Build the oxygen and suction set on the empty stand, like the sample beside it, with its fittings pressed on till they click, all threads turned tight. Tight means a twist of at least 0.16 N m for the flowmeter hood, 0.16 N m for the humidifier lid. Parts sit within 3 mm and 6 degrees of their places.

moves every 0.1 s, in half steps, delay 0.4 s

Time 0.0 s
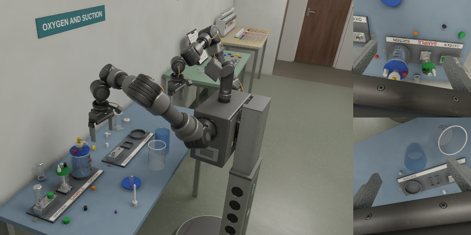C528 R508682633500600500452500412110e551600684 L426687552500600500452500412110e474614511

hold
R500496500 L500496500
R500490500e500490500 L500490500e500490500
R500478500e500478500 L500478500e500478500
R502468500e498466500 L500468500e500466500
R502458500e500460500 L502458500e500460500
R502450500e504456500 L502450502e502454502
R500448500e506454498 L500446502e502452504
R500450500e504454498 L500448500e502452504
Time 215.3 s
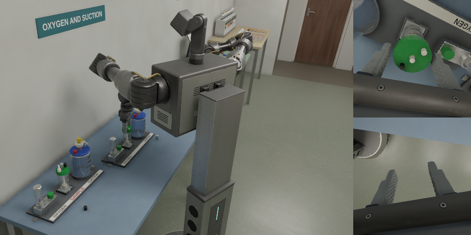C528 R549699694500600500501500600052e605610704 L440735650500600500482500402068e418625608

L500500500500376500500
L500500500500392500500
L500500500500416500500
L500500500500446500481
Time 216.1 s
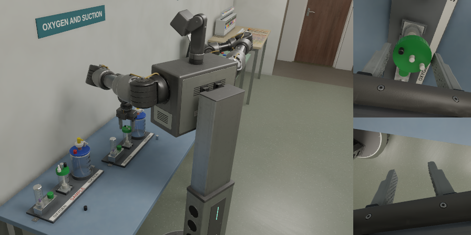C528 R549699694500600500501500600052e605610704 L440735650500600500595500469068e412637603

hold
L500498500500526500500
L500500500500572500500
L500500500500606500500
L500500500500620500500
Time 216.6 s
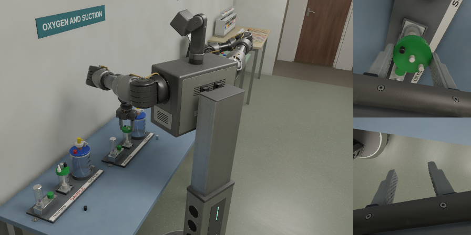C528 R549699694500600500501500600052e605610704 L439735650500600500597500475058e412638603

L500498500500610500500
L500498500500592500500
L500498498502564500500
L500498498502532500500
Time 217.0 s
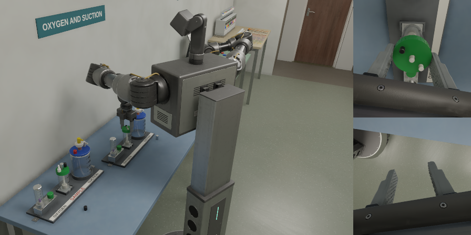C528 R549699694500600500501500600052e605610704 L439735650501600500578499437058e413635604

hold
hold
hold
hold
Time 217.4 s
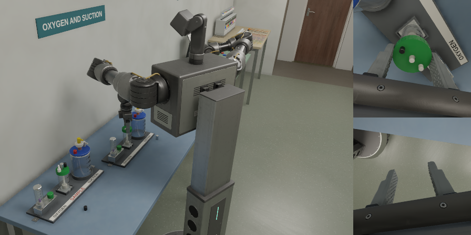C528 R549699694500600500501500600052e605610704 L439736650501600500525500403058e415630606

hold
hold
hold
L500496500500508500500
L500496500500512500500
L500496500500512502500
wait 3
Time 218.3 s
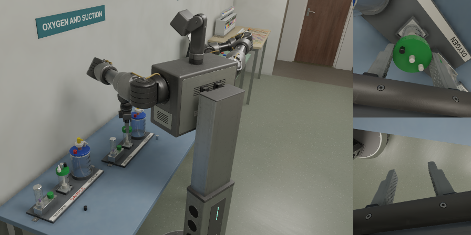C528 R549699694500600500501500600052e605610704 L439735649501600500520500402058e415630606

L500498500
L500498500500500500511
hold
hold
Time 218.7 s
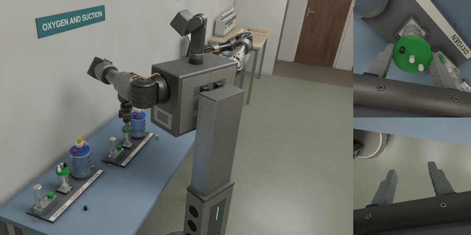C528 R549699694500600500501500600052e605610704 L439735650500600500516500401058e415629606

hold
L500498498
L500488498
L498476498
L498466498
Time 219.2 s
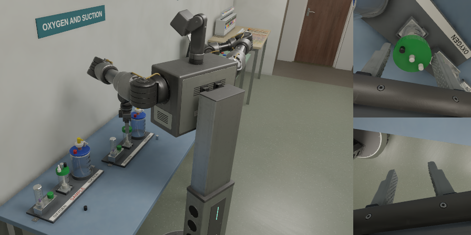C528 R549699694500600500501500600052e605610704 L439735650500600500516500401069e415629606

L494458498500498500500
L478450493500494500500
L457454487500488500500
L426472477500480500500
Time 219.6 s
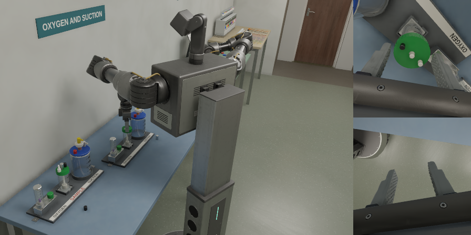C528 R549699694500600500501500600052e605610704 L439732649500600500516500401069e415627606

L402496467500472500494
L385512454500466500500
L380520446500464500489e444510436
L384522442500464500500e445506434
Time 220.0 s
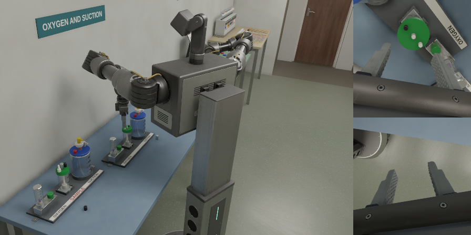C528 R549699694500600500501500600052e605610704 L433723648500600500521500402069e411620603

L390520437500464500495e447512429
L391520429500464500500e449516423
L395522423500464500494e455514423
L400522419500464500500
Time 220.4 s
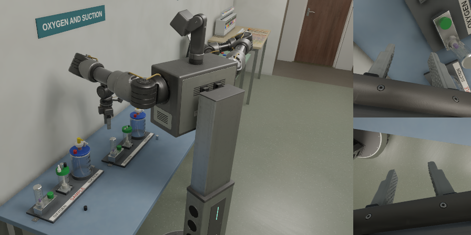C528 R549699694500600500501500600052e605610704 L411725638500600500544500410057e399621591

L404522414500464500494
L410522410500466500500e464524416
L413520404500464500495
L419520399500464500500
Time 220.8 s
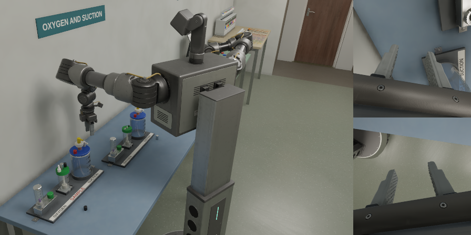C528 R549699694500600500501500600052e605610704 L389730624500600500565500424046e389623576

L425520397500466500500e478526411
L431524392498466500500e484530413
L436526390498466502500
L442528388500466502500
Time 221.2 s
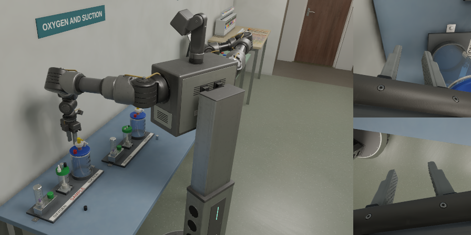C528 R549699694500600500501500600052e605610704 L370734605501600500582500443035e382627558

L448532387500466500497
L454536381500464500500
L460536384500466500500
L471542394500472500500
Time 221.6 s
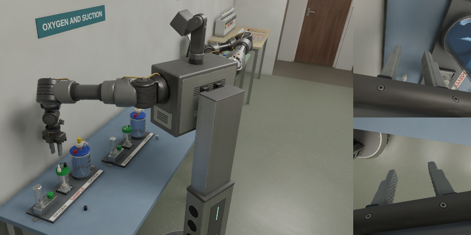C528 R549699694500600500501500600052e605610704 L357739583500600500593500464035e379632540

L478546415500478500500
L486542443500484502500
L494532470500490502500
L499516490
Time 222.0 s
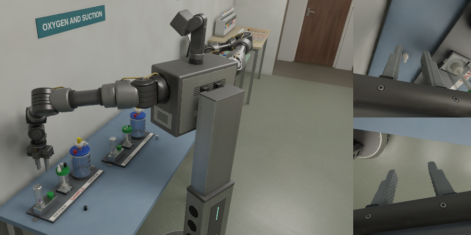C528 R549699694500600500501500600052e605610704 L348746559501600500599499488032e379636525

L500506500
L500500500
hold
hold
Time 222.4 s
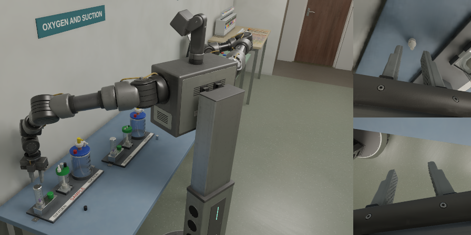C528 R549699694500600500501500600052e605610704 L345754548500600500600500498032e380641519

hold
hold
L500500502
hold
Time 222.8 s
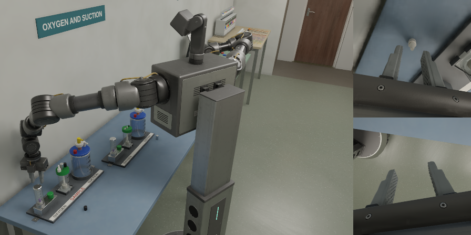C528 R549699694500600500501500600052e605610704 L345754548500600500600500498032e380642519

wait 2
L500514498
L500528498
L502540500
L500544502
L500540500
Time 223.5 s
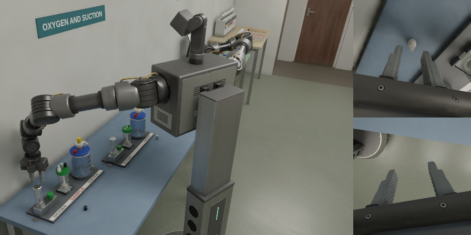C528 R549699694500600500501500600052e605610704 L345755548500600500600500498032e380642519

L500528500
hold
L500504500
hold
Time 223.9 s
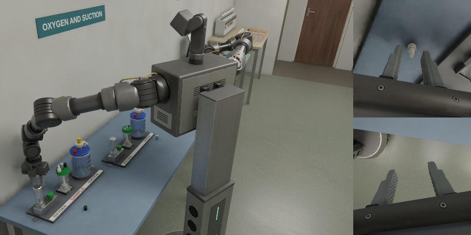C528 R549699694500600500501500600052e605610704 L345762548500600500600500498032e381647523

L500500500500500500468
hold
hold
hold
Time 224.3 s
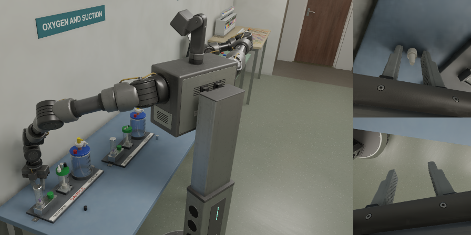C528 R549699694500600500501500600052e605610704 L345766548500600500600500498032e381650524

hold
hold
hold
hold
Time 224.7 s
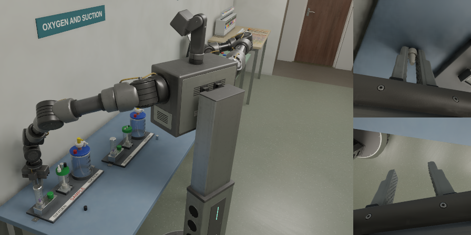C528 R549699694500600500501500600052e605610704 L345765548500600500600500498014e381650524

L502484504
L505466510
L512438529
L525418548
L537408576e488438505
L546412589e490446523
L553418597e490456537
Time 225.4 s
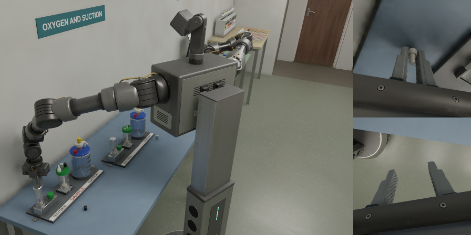C528 R549699694500600500501500600052e605610704 L346761550500600500600500498014e381648523

L555418599e495460538
L558420594e495460546
L565422596
L571438597
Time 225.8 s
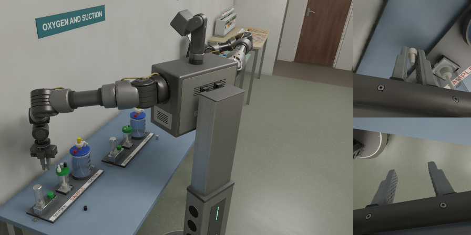C528 R549698694500600500501500600052e605610704 L354743565499600500600501498014e379636523

L577454601
L585472605
L591484604
L597488600e521494601
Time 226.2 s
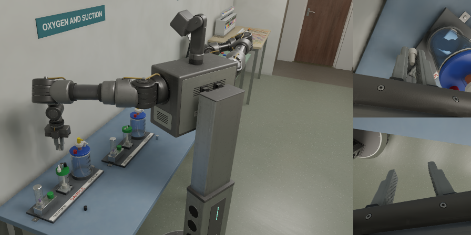C528 R549699694500600500501500600052e605610704 L366727585500600500600500498014e378628532

L601488595
L604486591
L606488587
L610488583
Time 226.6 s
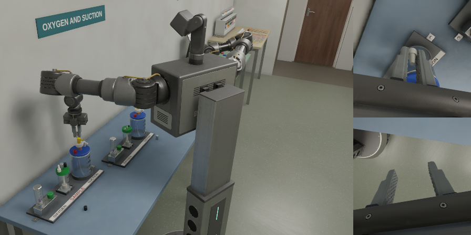C528 R549699694500600500501500600052e605610704 L383722606500600500600500498014e379626549

L612490579e555490599
L611490571e559478596
L604490563e560482586
L592496550
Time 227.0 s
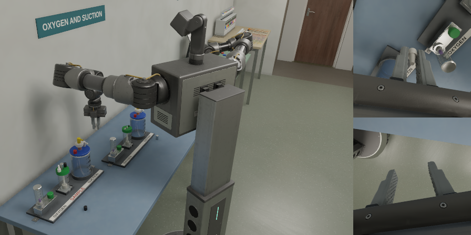C528 R549699694500600500501500600052e605610704 L404719625500600500600500498014e386625570

L573502539
L550514527
L533520518
L521520511
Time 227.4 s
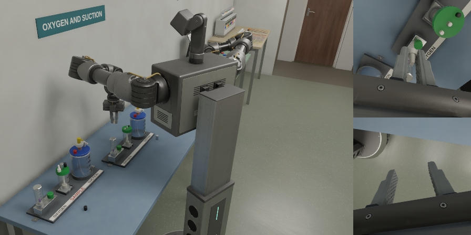C528 R549699694500600500501500600052e605610704 L426717639500600500600500498014e398623589

L513516507
hold
hold
hold
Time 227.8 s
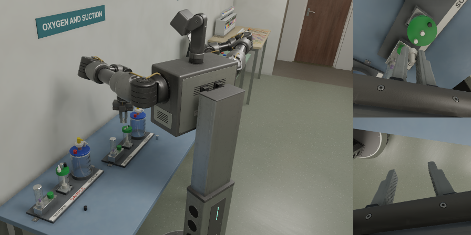C528 R549699694500600500501500600052e605610704 L436720644500600500600500498014e405625598

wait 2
L500510498
L500520498
L500532498
L500536500
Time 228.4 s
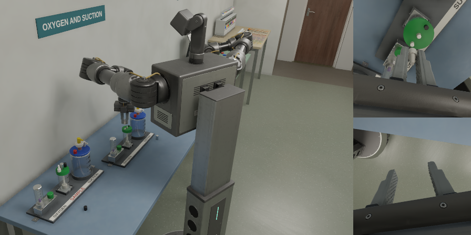C528 R549699694500600500501500600052e605610704 L437722645500600500600500498014e407627599

L500534500
L500526500
L500522500
L500524498
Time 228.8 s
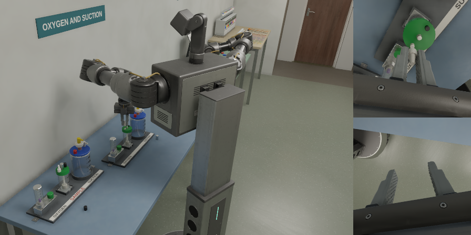C528 R549699694500600500501500600052e605610704 L437725645500600500600500498014e407630599

L500528498
L500534498
L500534498
hold
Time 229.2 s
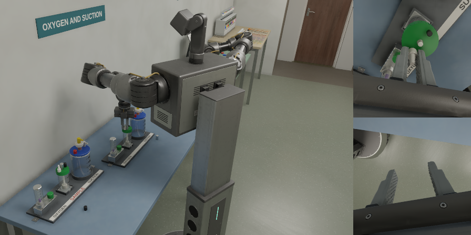C528 R549699694500600500501500600052e605610704 L437731645500600500600500498014e408633600

L500532498
hold
hold
L500518498
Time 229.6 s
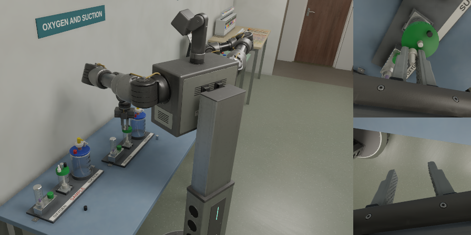C528 R550698693500600500501500600052e605610704 L437731645499600501600501498014e408634600

L500508498
L500500498
L500496498
L500494498
hold
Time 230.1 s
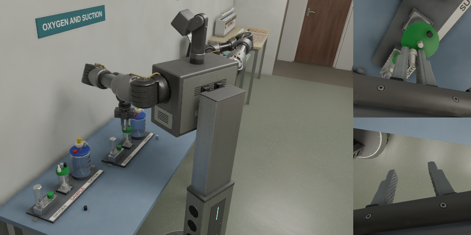C528 R550698693500600500501500600052e605610704 L437732645499600501600501498014e408634600

hold
hold
hold
L500502500
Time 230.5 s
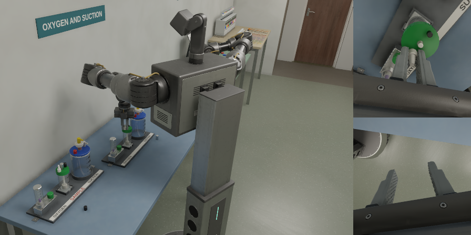C528 R549699694500600500501500600052e605610704 L437731645500600500600500498014e408634600

L500504500500500500512
hold
hold
hold
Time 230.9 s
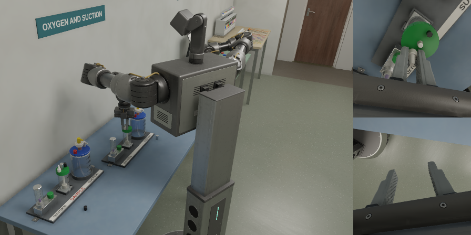C528 R549699694500600500501500600052e605610704 L437731645500600500600500498014e408634600

L500498498
L500488498
L500476498
L500464498
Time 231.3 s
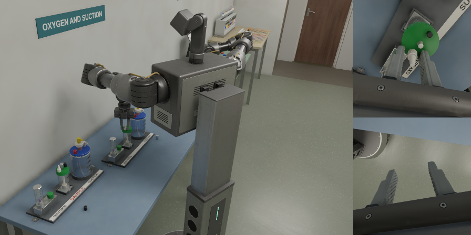C528 R549699694500600500501500600052e605610704 L437731645500600500600500498026e408634600

L500458496
L497450490
L494448476
L486460445500498500500
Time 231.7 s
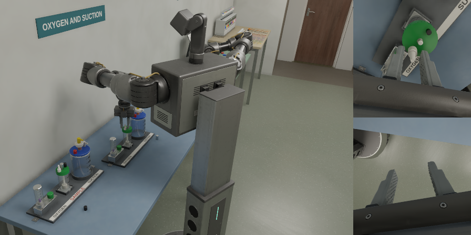C528 R549699694500600500501500600052e605610704 L437728645500600500600500498026e407632599

L480478411500496500500e446480440
L472498386e439490424
L469510372498496498503
L469518368498494498500
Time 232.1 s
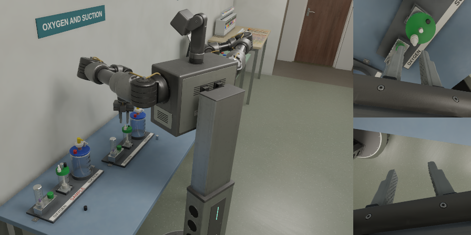C528 R549699694500600500501500600052e605610704 L437718641500600500600500498026e405626597

L471524368498494500500
L471532370500494500500
L471538372
L471544374498496500500
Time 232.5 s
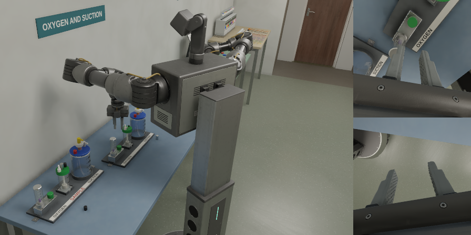C528 R549698694500600500501500600052e605610704 L431718618500600500600500501027e393624582

L471546374498494500503
L472546378e477532369
L472546378500496500500e489528360
L472548376500494500500e500524350
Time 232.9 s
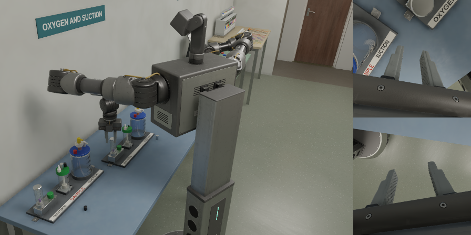C528 R549699694500600500501500600052e605610704 L425725592500600501600500505029e383629561

L474548375500494500500
L472546376500494500500
L471546374
L472548376500496500500
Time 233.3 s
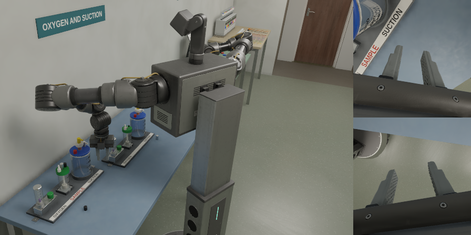C528 R549699694500600500501500600052e605610704 L420734566500600500600500508032e379636534

L472550378500496500500
L475552393500496500500
L478554409500496500500
L486548443
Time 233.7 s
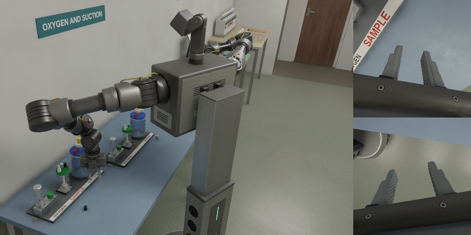C528 R549698694500600500501500600052e605610704 L414744541500600500599500512032e383639502

L492536470
L497520490
hold
hold
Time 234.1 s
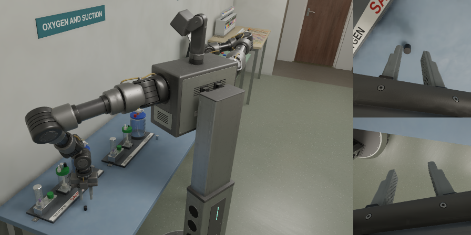C528 R549698694500600500501500600052e605610704 L410755520500600500599500515032e392638482

hold
hold
L500514502
L500528502
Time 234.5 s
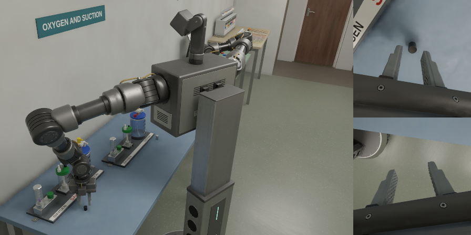C528 R549699694500600500501500600052e605610704 L409759518500600500599500515032e393639481

L500532502
L500526500
L500516500
L500506500
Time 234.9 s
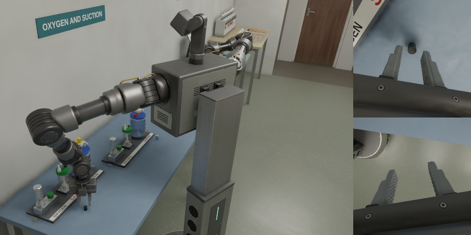C528 R549699694500600500501500600052e605610704 L409760518500600500599500515032e393639482

hold
L502500500500500500468
hold
L500500500
